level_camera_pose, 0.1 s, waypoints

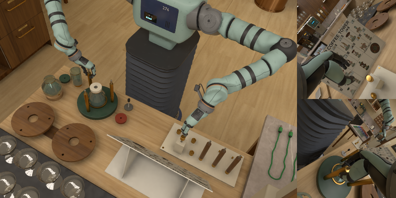R -217 964 881, 1 100 0, 94 -1 -35, 12, tips 12 25 104, 18 50 105, 3 48 105. L 231 884 542, 0 100 0, 69 0 73, 30, tips 10 -18 104, 17 -61 106, 3 -61 105. Base. Camera 1115, 6 79 61, 100 -8 0
R446741470501600500594499465012t500500500i500500500m500500500 L558721385500600500569500573030t500500500i500500500m500500500 B500500500

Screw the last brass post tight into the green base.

R446741470500600500581500442000t503524491i499485494m501494497 L558721385500600501569500573030m501500501
